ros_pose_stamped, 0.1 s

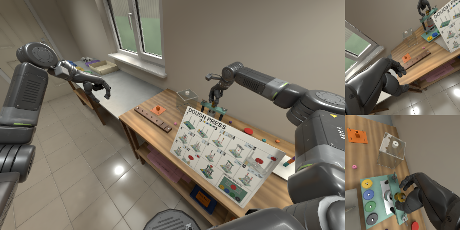R 566 -416 215, -24 5 -97, 95 -18 -25, 40, tips 14 19 125, 24 74 125, 6 74 126, -10 40 66, -21 39 59. L 588 175 338, 0 0 -100, -58 82 0, 27, tips 15 -26 125, 24 -68 125, 6 -68 125, -10 -40 66, -21 -39 59. Base. Head -15 42. Camera 78 -22 639, 71 -19 -68, -26 -97 0
right_pose: {position: {x: 0.5665, y: -0.4160, z: 0.2146}, orientation: {x: -0.765, y: -0.632, z: 0.077, w: 0.098}}
right_gripper: {position: 0.0401}
right_thumb: {thumb_x: 0.0144, thumb_y: 0.0189, thumb_z: 0.1247}
right_index: {index_x: 0.0241, index_y: 0.0737, index_z: 0.1253}
right_middle: {middle_x: 0.0059, middle_y: 0.0742, middle_z: 0.1255}
right_ring: {ring_x: -0.0097, ring_y: 0.0401, ring_z: 0.0659}
right_little: {little_x: -0.0214, little_y: 0.0389, little_z: 0.0595}
left_pose: {position: {x: 0.5881, y: 0.1752, z: 0.3376}, orientation: {x: -0.302, y: 0.953, z: -0.001, w: 0.000}}
left_gripper: {position: 0.0270}
left_thumb: {thumb_x: 0.0145, thumb_y: -0.0259, thumb_z: 0.1249}
left_index: {index_x: 0.0236, index_y: -0.0675, index_z: 0.1254}
left_middle: {middle_x: 0.0059, middle_y: -0.0683, middle_z: 0.1249}
left_ring: {ring_x: -0.0102, ring_y: -0.0400, ring_z: 0.0660}
left_little: {little_x: -0.0212, little_y: -0.0393, little_z: 0.0593}
base: {forward: 0.0000, left: 0.0000, turn_left: 0.000}
head: {pan: -0.261, tilt: 0.734}

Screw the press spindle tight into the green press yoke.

right_pose: {position: {x: 0.5651, y: -0.4164, z: 0.2158}, orientation: {x: -0.713, y: -0.692, z: 0.064, w: 0.086}}
right_gripper: {position: 0.0400}
right_thumb: {thumb_x: 0.0147, thumb_y: 0.0193, thumb_z: 0.1247}
right_middle: {middle_x: 0.0059, middle_y: 0.0734, middle_z: 0.1254}
right_ring: {ring_x: -0.0098, ring_y: 0.0402, ring_z: 0.0654}
right_little: {little_x: -0.0212, little_y: 0.0389, little_z: 0.0595}
left_pose: {position: {x: 0.5870, y: 0.1747, z: 0.3382}, orientation: {x: -0.302, y: 0.953, z: -0.001, w: 0.001}}
left_gripper: {position: 0.0269}
left_thumb: {thumb_x: 0.0146, thumb_y: -0.0260, thumb_z: 0.1249}
left_index: {index_x: 0.0237, index_y: -0.0675, index_z: 0.1254}
left_ring: {ring_x: -0.0103, ring_y: -0.0399, ring_z: 0.0660}
left_little: {little_x: -0.0215, little_y: -0.0393, little_z: 0.0586}
base: {forward: 0.0002, left: -0.0001, turn_left: -0.001}
